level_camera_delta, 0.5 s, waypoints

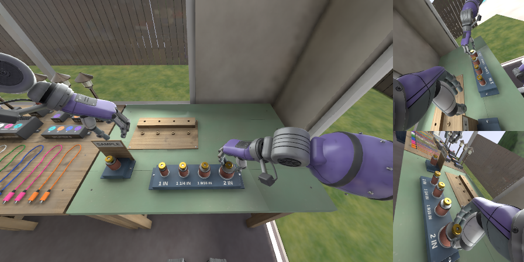R 118 432 226, 0 100 0, -72 0 69, 37, tips 12 17 124, 24 70 126, 6 69 125, -10 40 66. L -254 309 264, -1 100 0, -94 -1 -34, 31, tips 15 -24 125, 24 -70 125, 6 -70 125, -10 -41 66. Base. Head 0 48. Camera 527, 0 74 67, 100 0 0

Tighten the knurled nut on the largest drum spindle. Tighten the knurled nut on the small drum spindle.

R500499500501522500490t503509500i500498499m500500500r500500500 L500500499500500500501t500500500i501501500m500501500r500500500 B500500500
